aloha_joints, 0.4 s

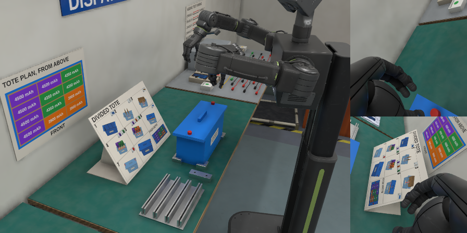R joints 91 66 -73 116 94 -68 6, 479 -202 363, 0 0 -100, 70 71 0, 27, tips 13 20 105, 20 59 105, 6 59 105, -8 34 55, -18 33 50. L joints 100 3 -99 118 57 -68 81, 350 -155 264, 0 0 -100, -71 70 -1, 26, tips 13 -20 105, 20 -59 105, 6 -59 106, -8 -34 55, -18 -33 50. Torso joints 788. Base. Camera 333 1273 839, 13 -87 -47, -99 -16 2
[1.747, 0.053, -1.723, 2.060, 1.000, -1.187, 1.408, 0.33, 0.013, -0.020, 0.105, 0.020, -0.059, 0.105, 0.006, -0.059, 0.106, -0.008, -0.034, 0.055, -0.018, -0.033, 0.050, 1.585, 1.152, -1.278, 2.032, 1.644, -1.195, 0.111, 0.33, 0.013, 0.020, 0.105, 0.020, 0.059, 0.105, 0.006, 0.059, 0.105, -0.008, 0.034, 0.055, -0.018, 0.033, 0.050, 0.788, 0.000, 0.000, 0.000]

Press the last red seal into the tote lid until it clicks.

[1.754, 0.054, -1.713, 2.073, 1.014, -1.198, 1.413, 0.33, 0.013, -0.020, 0.105, 0.020, -0.059, 0.105, 0.006, -0.059, 0.106, -0.008, -0.034, 0.056, -0.018, -0.033, 0.050, 1.584, 1.152, -1.278, 2.033, 1.643, -1.195, 0.112, 0.32, 0.013, 0.020, 0.105, 0.020, 0.059, 0.105, 0.006, 0.059, 0.105, -0.008, 0.033, 0.055, -0.018, 0.033, 0.050, 0.788, 0.000, 0.000, 0.000]
